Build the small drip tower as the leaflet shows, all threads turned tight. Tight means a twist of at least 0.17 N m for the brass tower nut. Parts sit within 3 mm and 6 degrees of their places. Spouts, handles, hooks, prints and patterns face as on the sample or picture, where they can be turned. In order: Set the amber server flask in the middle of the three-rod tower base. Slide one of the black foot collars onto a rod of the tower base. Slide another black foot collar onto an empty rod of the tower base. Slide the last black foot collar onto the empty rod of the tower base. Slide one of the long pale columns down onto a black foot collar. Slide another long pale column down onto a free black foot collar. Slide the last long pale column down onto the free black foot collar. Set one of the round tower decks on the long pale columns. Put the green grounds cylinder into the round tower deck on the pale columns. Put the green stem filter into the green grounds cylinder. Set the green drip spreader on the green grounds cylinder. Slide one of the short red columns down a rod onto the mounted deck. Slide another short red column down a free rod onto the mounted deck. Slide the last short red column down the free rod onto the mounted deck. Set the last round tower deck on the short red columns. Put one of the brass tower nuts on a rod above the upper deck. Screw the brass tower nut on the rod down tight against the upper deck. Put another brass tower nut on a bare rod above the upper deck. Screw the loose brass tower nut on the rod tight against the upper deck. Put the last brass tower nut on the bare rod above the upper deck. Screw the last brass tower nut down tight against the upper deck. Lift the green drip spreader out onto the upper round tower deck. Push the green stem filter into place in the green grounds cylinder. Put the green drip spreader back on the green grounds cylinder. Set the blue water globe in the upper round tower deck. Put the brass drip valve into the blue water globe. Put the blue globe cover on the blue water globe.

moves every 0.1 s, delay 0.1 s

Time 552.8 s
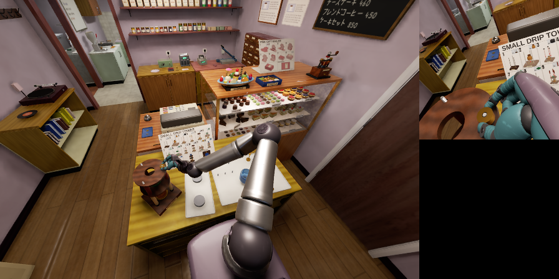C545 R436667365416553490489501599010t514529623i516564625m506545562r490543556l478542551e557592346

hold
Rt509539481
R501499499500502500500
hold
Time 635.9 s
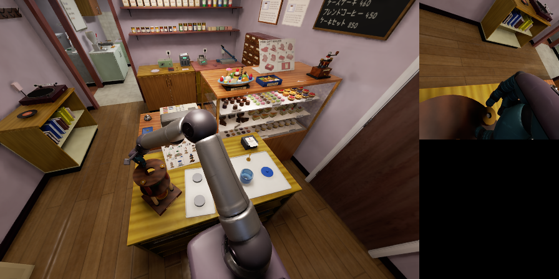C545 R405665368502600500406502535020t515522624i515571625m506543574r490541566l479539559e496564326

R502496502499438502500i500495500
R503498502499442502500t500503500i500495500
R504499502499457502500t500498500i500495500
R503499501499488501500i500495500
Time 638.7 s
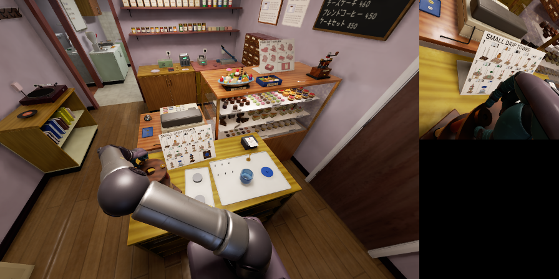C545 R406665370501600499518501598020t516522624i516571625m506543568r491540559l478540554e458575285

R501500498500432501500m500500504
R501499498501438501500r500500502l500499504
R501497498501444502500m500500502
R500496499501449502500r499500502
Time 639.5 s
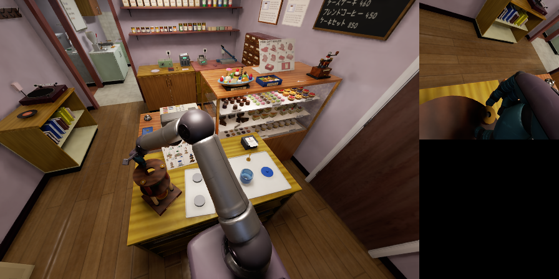C545 R405665368502600500406502534020t516522624i515571625m506543574r490540566l478539560e499566329

R501496501499439502500e537573563
R502497502499440502500t499504500i500495500
R503498503499448502500t499504500i500495500
R503498502499475502500t499499500i500495500
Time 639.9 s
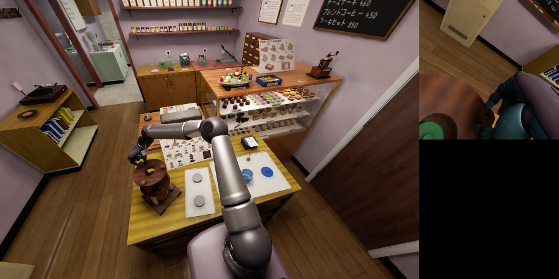C545 R405665368501600501405501468013t515527624i515566626m506543574r490540566l478539560e507588345

R502499500499505501500t500502499i500497499
R502499499500536500500t500507498i501493497m500500499r500501499l501501499
R502500499500555500500t501512497i502490497m500500497r500500497l501501497
R503499499500561500500i502489497
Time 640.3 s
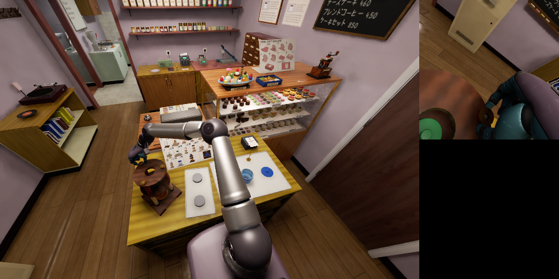C545 R405665368501600500400501490012t514527624i515565625m507543573r490540565l479540558e508581342

R502499500500557501500m500500497r500500497
R502499500501552501500i501489497m500500497r500500497l501500498
R502499500501549501500t503509498m500500497l501500498
R503498500501549500500m500500497r500500497l500500498e436477421
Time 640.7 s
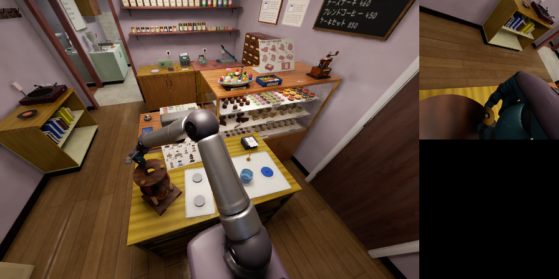C545 R405666368501600499411501545011t514528624i516565625m507543569r490540561l479540556e498565328

R503498500501549500500m500500497r500501497l500500498
R503498500501553500500
R502498500501558500500m500500497r500501497l500501498
R501498500501564499500
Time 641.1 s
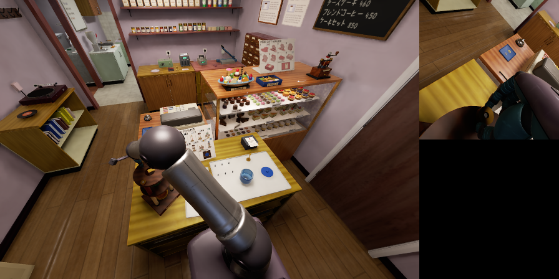C545 R405666369500600499450501587011t517528624i515565625m507543566r490541558l479540554e478560302

R501498500501568499500
R501498499501570499500m500501498r500501499l500501498
R501498499501571499500i501491498m500501499
R501498498501565499500t500505499i500496499l500500499
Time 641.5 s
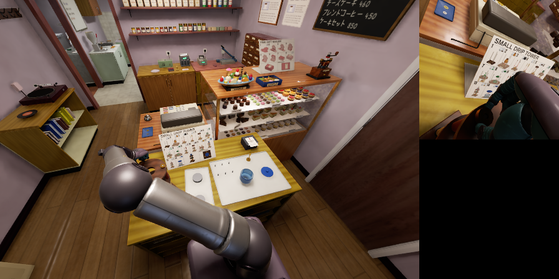C545 R406665369500600499527501596012t516527624i516564625m507544563r490542556l478541551e460572286

R501499498501556499500t501500500i500501500m500499501r500499500l500499501
R502498498500531499500t501498500i500503500
R502498499500500500500t501496500i500504500
R502497499499469500500i500503500
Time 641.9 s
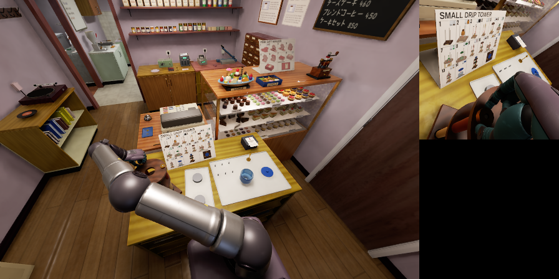C545 R406665369500600500573500568016t516524624i515567625m507543564r490541557l478540552e452590291

R502497499500447500500
R502497499500435500500i500502500m500500504r500499502l501499503
R502499499500430500500t499499500i500502500m500500506r500499506
R501499499500429500500i500502500m500500506r500499505
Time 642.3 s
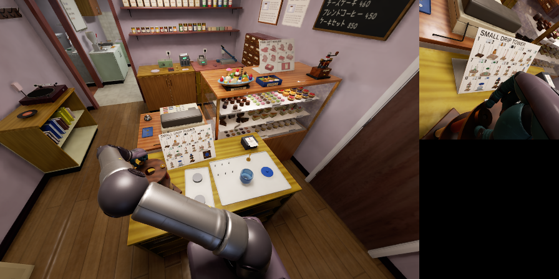C545 R406665369501600499516500599019t516523624i515570625m507543567r490540559l478540554e459573285

R501500499500431501500m500500506l500501504
R501499498500435501500r500500502
R501498498500442502500m499500503r500500502l500500503
R500497499501447502500r500500502
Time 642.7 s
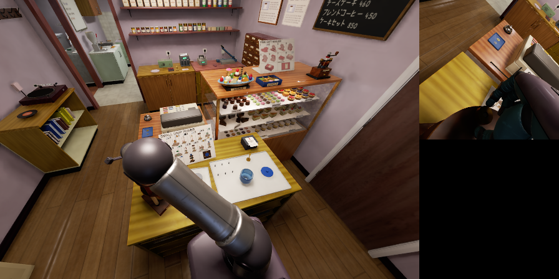C545 R406666369502600499450502587020t515522624i515571625m507543573r490540563l478540557e471562295

R500496499500450502500r500500502
R500496500500451502500r500500502l501500501
R500495501500452502500
R500495501500448502500r500501501
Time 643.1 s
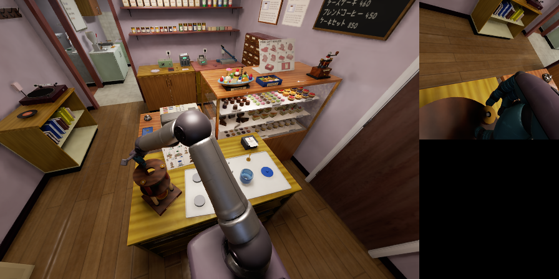C545 R405666368502600500411502545020t515522624i515571625m506543574r490539565l479540559e492562321

R500495501500441502500l500499501
R502496502499439502500
R503497503499444502500
R503498502499457502500
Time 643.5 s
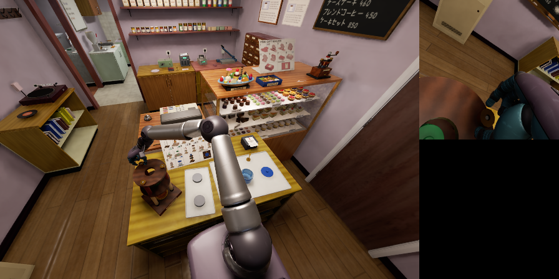C545 R405665368502600501402502481020t515522624i515571625m506543574r490540566l479539560e507581343

R503499501499474502500
hold
hold
hold
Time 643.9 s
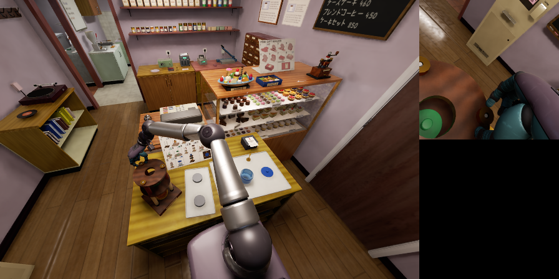C545 R405665368500600500412500452020t515522624i515571625m506543574r490540566l479539560e506593347

R501499499
hold
hold
R501499499
hold
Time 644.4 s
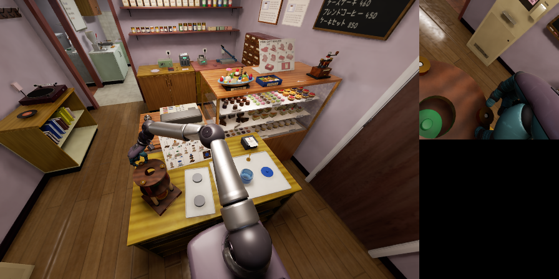C545 R405665368500600500412500452020t515522624i515571625m506543574r490540566l479539560e506594348

R500499499
hold
R501499499
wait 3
Rt500505500i500496500
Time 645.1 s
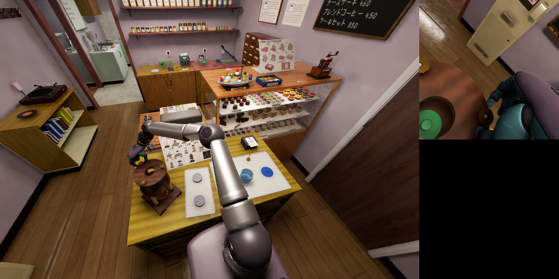C545 R405665368500600500412500452020t515522624i515571625m506543574r490540566l479539560e506594347

hold
Ri500495500
Rt500504500i500495500
Rt500499500i500495500
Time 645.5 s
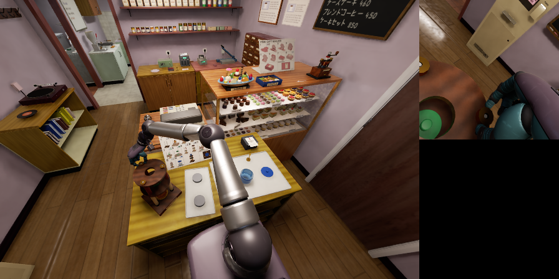C545 R405665368500600500412500452014t516526624i516567625m506543574r490540566l479539560e506594347

Rt499500500i500499500
Rt500505499i500495499l500500499
Rt501510498i501492498m500500497r500500497l501500497
R502499499500501500500t501513497i501490497
R502499499500505500500t501511497i501490497m501500497r500500497
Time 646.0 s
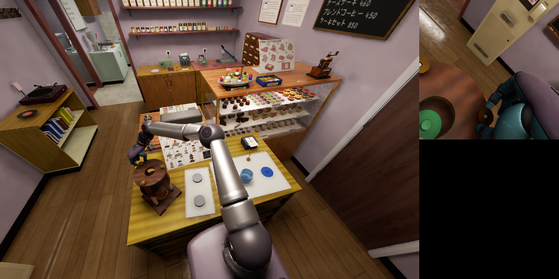C545 R405665368500600500412500452012t515527624i515565625m506543571r490540564l479539558e506594347

R502499499500513500500t500512497i501488497m501500497r500500497l501500497
R501499499500532500500t501512497m500500497
R501499499500550499500m500500497r500500497
R502499499500559500500i502489497m500500497r500500497l500500498
